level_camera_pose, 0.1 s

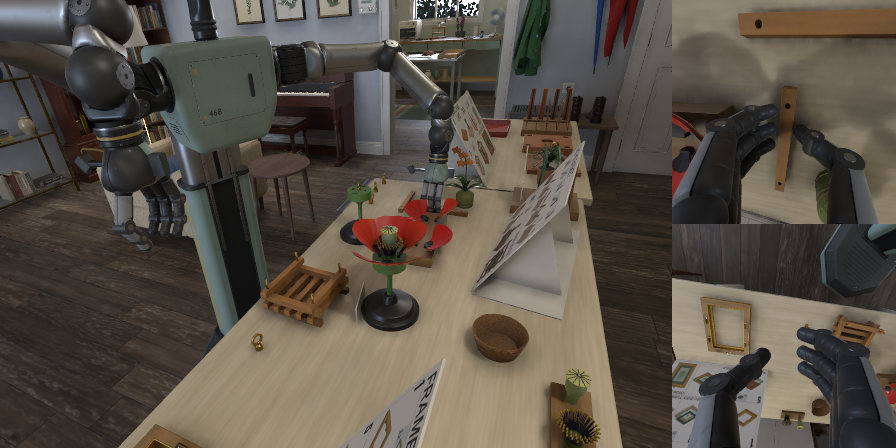R -307 285 531, 1 100 0, 21 0 98, 30, tips 0 -25 145, 23 23 147, 0 23 147, -23 23 147. L 282 587 1167, -9 99 -15, 47 17 87, 18, tips 0 20 144, 23 -16 146, 0 -16 147, -23 -17 146. Base. Camera 607, -3 48 88, 100 7 0
R423571383501600500521500598030t500500500i500500500m500500500r500500500 L571647542491599485547517587018t500500500i500500500m500500500r500500500 B500500500

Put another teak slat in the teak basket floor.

L570647542491598485547517587011t500497501i500505500m500505500r500504500
